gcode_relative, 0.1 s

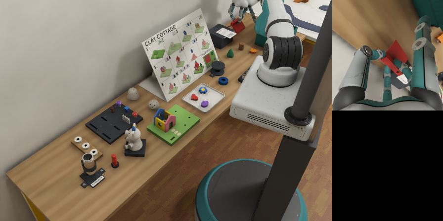R 399 -654 105, 1 -1 -100, 31 95 0, 29, tips 0 -21 145, 96 -31 142, 14 18 146, -14 18 146, -89 -29 145. Base. Camera -31 1097 1083, 33 -64 -70, -89 -46 0

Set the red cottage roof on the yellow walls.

G91 G1 X3.1 Y3.7 Z27.2 A-0.1 B0.0 C-2.7 S13.8
M100 (ring) 1.0 0.0 -0.9
